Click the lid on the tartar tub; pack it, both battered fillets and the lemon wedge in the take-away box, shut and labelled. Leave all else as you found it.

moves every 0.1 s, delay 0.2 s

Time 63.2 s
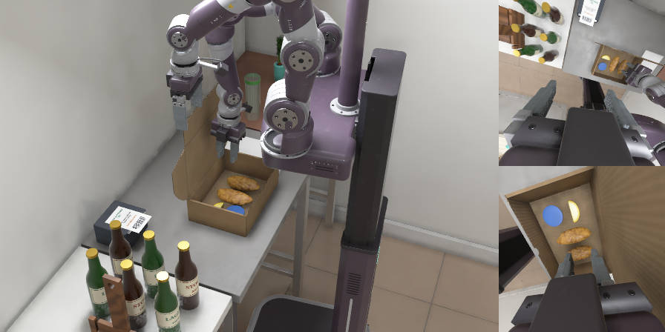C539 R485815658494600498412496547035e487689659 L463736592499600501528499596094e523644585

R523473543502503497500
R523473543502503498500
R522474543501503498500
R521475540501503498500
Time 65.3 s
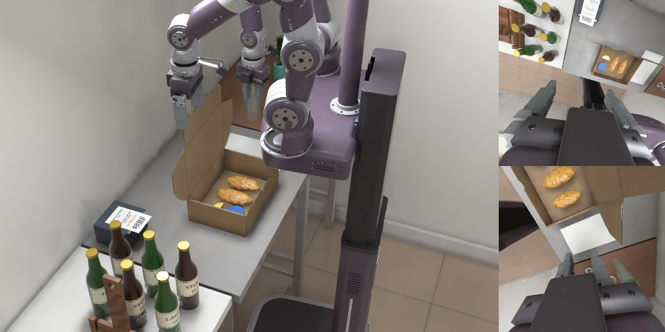C539 R503793695500600500416500555035e505666693 L463736593499600501528499596094e523644584

B459506486
B449508482
B442510480
B439510479
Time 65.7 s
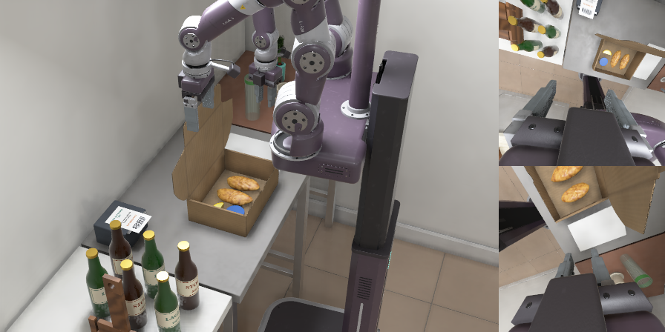C539 R519793690500600500419500558035e523666688 L476736590499600501531500595094e538644579

B440510479
B446509481
B454507484
B465505488
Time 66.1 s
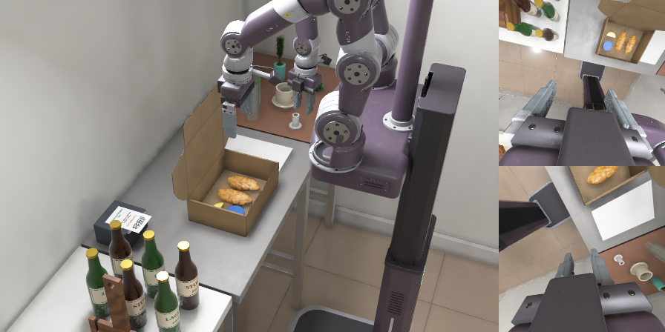C539 R547793680500600501422499563035e549666679 L498736582499600501537500593094e556644569

B479503493
hold
hold
hold
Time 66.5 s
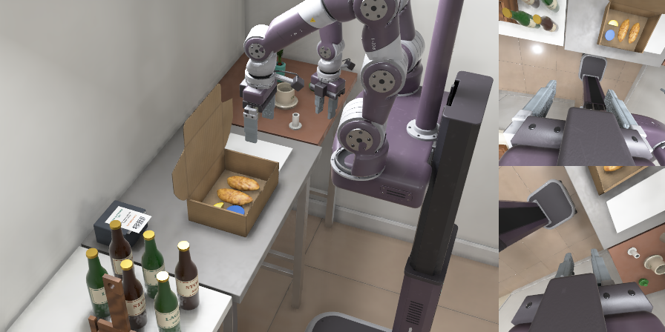C539 R558793676499600501424499565035e559666675 L507736579499600501539499592094e563644565

hold
hold
hold
hold
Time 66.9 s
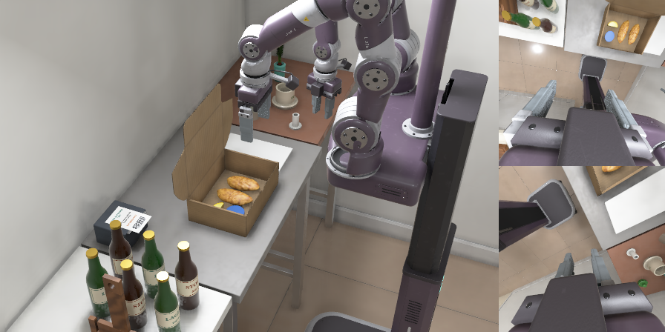C539 R556793677500600500424500565035e559666675 L504737580500600501539500592094e564644565

hold
hold
R493499503500499500500 L491506505500506500460
R488498505 L483512509500511501460
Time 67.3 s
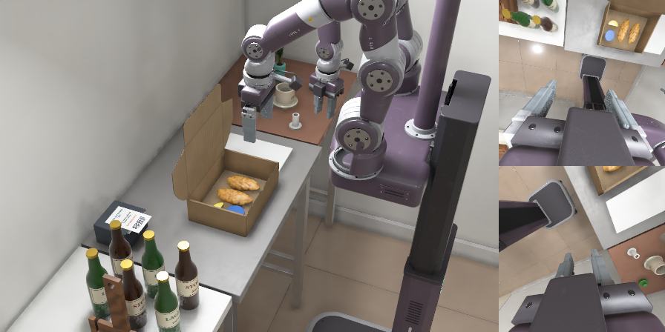C539 R557793676500600501424500565035e559666675 L505736580499600501539499592094e564644565

R482497507500498500500 L478516512500515501460
R478497508499497500500 L475518514500518501475
R473496511500497500500e491499503 L474519514500519502500e480503507
R470495513500496500500e494499502 L474519514500519502500e466507512
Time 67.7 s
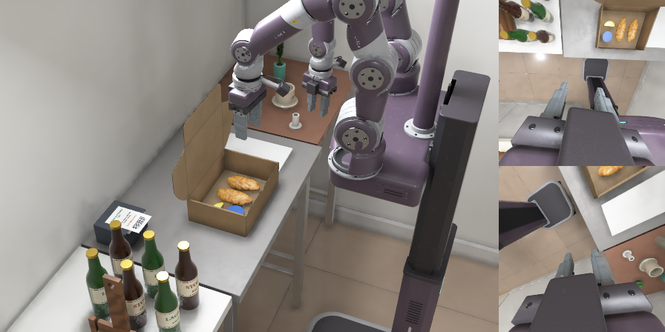C539 R550792679500600500422500562035e557666675 L496743585499600501557500582036e552646568

R468495514500496500500e492502501 L474519515500519501500e478503508
R467495513500496501500e496501501 L475519515500519501500e466510513
R468496513500496501500e492505502 L475519514500519501500e481506508
R468495513500496500500e495502502 L475519514500519501500e469513513
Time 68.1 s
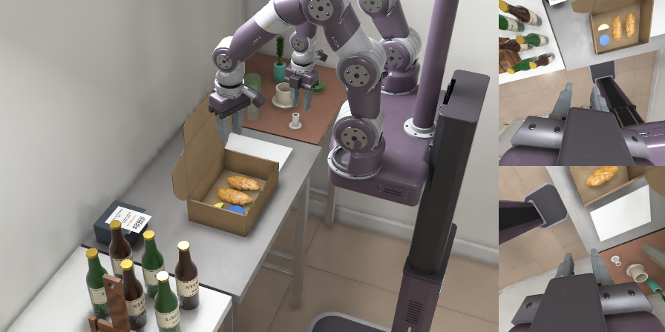C539 R536790685500600500418500558035e554667676 L485751591498600501577501563036e538650574

R468495513500496500500e489507503 L475519514500519500500e481509508
R467494513500496501500e494503502 L474519514500519500500e470517513
R468496513500496500500e489510503 L474520514500518500500
R467496514500496500500e488511504 L475520515500518501500
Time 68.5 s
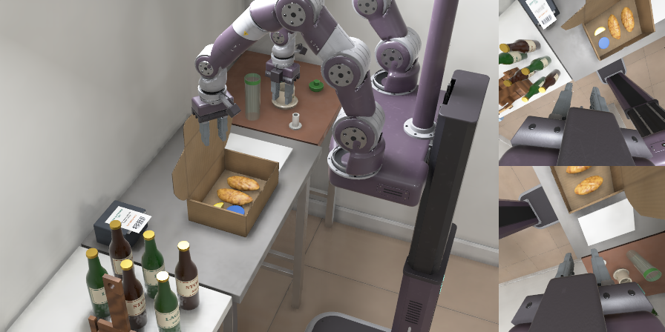C539 R520788691500600500415500552035e550669677 L473760597498600500593501536036e526657579

R467496513500496500500e487513505 L476520515500519501500
R468497512500496501500e488515504 L477521514500519500500
R468498512500496501500e487517504 L478523514500519500500
R467500511500496501500e485520505 L479524514501519500500
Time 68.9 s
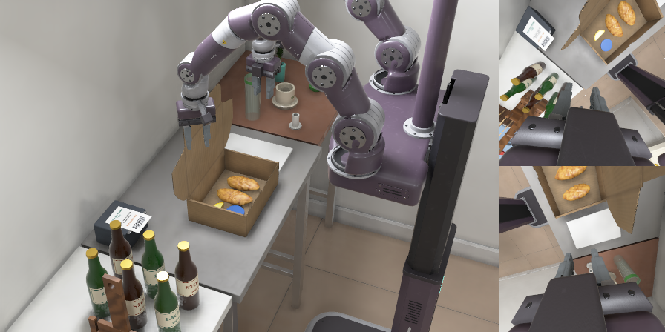C539 R505787697501600499412501547035e545675678 L462770604499600500599501510036e514666584

R467502509498496502500e484522506 L480524514503519500500
R469504507496496503500e487522508 L481525515505519499500
R473504505493497504500e490522511 L482526515508519498500
R477503504491498505500e493521513 L483525515510519498500
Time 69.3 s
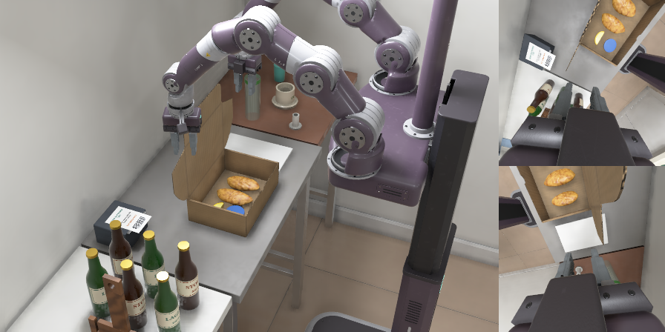C539 R493788700500600496409501542035e539683681 L454779609501600503599499486036e505678588

R482502502492498505500e495517511 L485521513510516498500
R488501501494498505500 L489516511508512499500
R494500500 L494509506505507500500
hold
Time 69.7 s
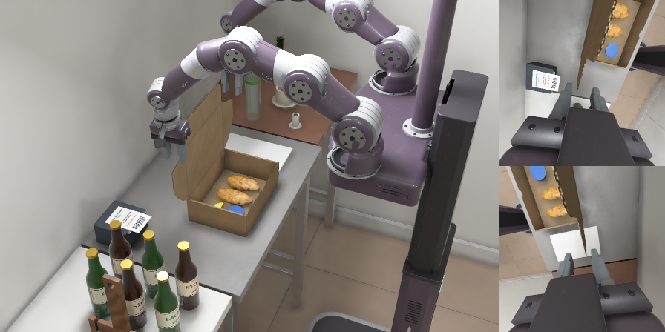C539 R484789702494599485408501539035e537690685 L448788615507599515593499463036e497690588

hold
hold
R501499500
hold
